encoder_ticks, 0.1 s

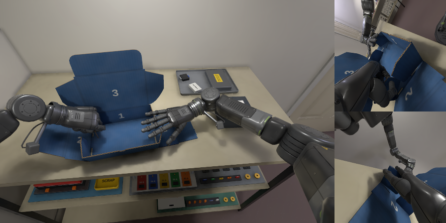R joints 59 39 -67 72 139 -71 -104, 474 -94 10, -2 59 -80, -31 76 57, 48, tips 69 88 87, 34 146 93, 5 154 102, -23 145 98, -50 124 82. L joints 68 48 -67 94 96 -56 -72, 530 149 34, 39 -7 -92, 16 99 -1, 0, tips 23 -39 104, 19 -52 109, 7 -45 62, -10 -43 55, -22 -42 51. Torso joints 238. Base. Head -13 42. Camera 118 -18 526, 66 -16 -73, -22 -98 2
2725,2492,1291,2867,3629,1235,866,48,69,88,87,34,146,93,5,154,102,-23,145,98,-50,124,82,2816,2590,1280,3115,3144,1413,1226,0,23,-39,104,19,-52,109,7,-45,62,-10,-43,55,-22,-42,51,238,0,0,2048,1904,2522

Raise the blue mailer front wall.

2733,2488,1277,2865,3611,1241,885,47,69,87,88,34,145,95,5,157,97,-23,148,94,-50,124,82,2801,2584,1278,3102,3142,1423,1209,1,21,-59,92,25,-29,88,7,-45,62,-10,-43,56,-21,-41,51,237,0,0,2048,1904,2522
